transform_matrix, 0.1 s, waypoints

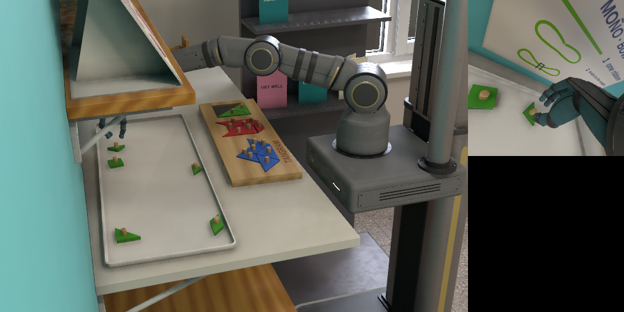R 663 -285 53, -1 0 -100, 87 -50 0, 23, tips 13 21 105, 20 57 105, 5 57 105. Base. Camera 729 1294 736, -22 -87 -44, -96 26 -3
matrix: 0.500 0.866 -0.008 0.663 0.866 -0.500 -0.004 -0.285 -0.007 -0.005 -1.000 0.053; gripper: 0.023; thumb: 0.013 0.021 0.105; index: 0.020 0.057 0.105; middle: 0.005 0.057 0.105
base: 0.000 0.000 0.000

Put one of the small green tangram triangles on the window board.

matrix: 0.495 0.869 -0.006 0.664 0.869 -0.495 -0.003 -0.285 -0.006 -0.003 -1.000 0.052
base: 0.000 -0.001 0.000
